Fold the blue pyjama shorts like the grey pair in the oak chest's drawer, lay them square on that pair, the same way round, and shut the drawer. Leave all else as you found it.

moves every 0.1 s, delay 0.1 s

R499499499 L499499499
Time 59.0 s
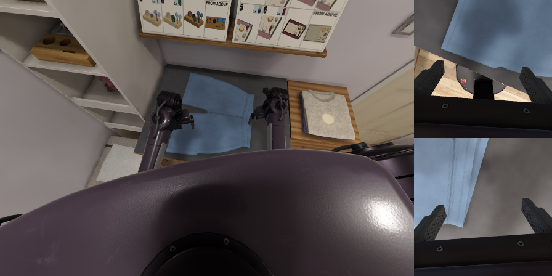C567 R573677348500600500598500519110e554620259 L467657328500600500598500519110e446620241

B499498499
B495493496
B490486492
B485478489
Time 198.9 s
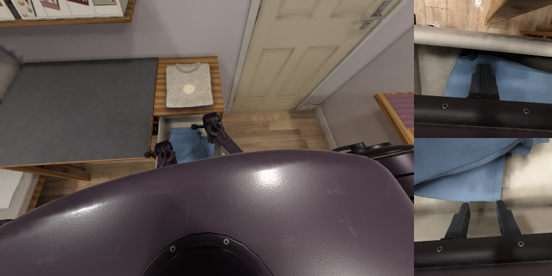C567 R506700332503600500494500600038e546620256 L442712304486599499494500600000e447621224

R500518503
R500518502500500501500
R500517501
R501516501500500501500
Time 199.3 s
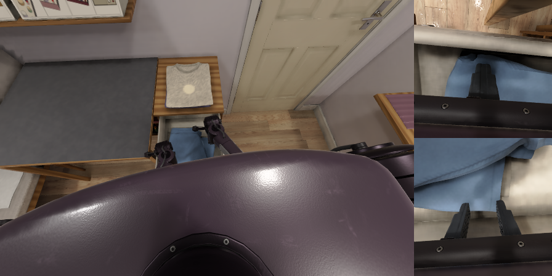C567 R506708334501600500494500600038e542620258 L442712304486599499494500600000e447621224

R501514500
R500511499
R500506500
R500501500
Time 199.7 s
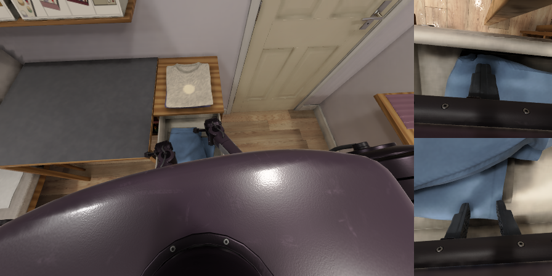C567 R506713334501600500493500600038e541619260 L442712304486599499494500600000e447621224

hold
hold
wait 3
R501499498
hold
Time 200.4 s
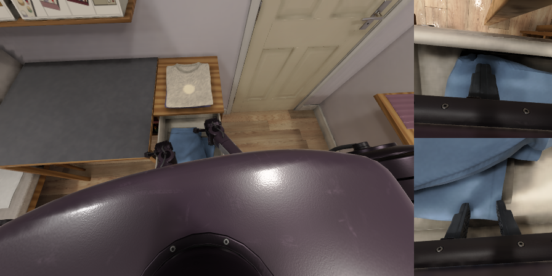C567 R506713334500600500493500600037e541620260 L442712304486599499494500600000e447621224

hold
hold
R500500500
R500502500
R500503499
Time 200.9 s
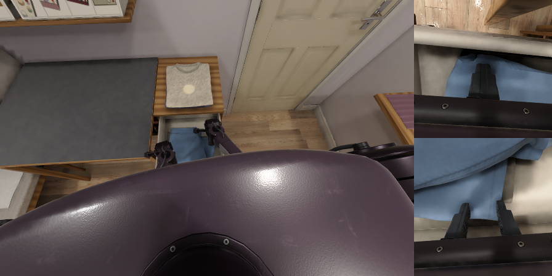C567 R506713334501600500493500600038e541619260 L442712304486599499494500600000e447621224

R500502499
R500502499
R500503499
R500503500
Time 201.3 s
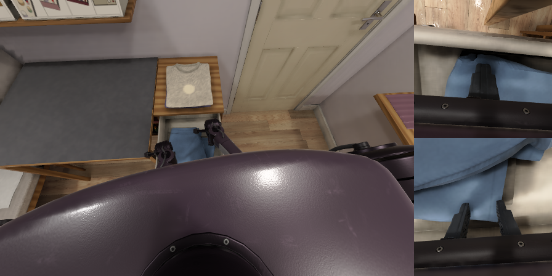C567 R506714334501600500493500600038e541619261 L441712304486599499494500600000e447621224

R500503499
hold
hold
hold
hold
R501502499
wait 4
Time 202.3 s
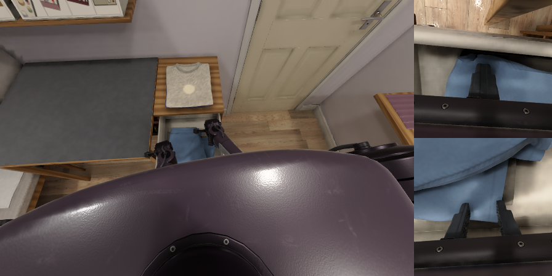C567 R506714334500600500493501600038e541619261 L442712304486599499494500600000e447621224

hold
hold
R501503499501500500492
hold
R501502499
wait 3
R501502500501500500495
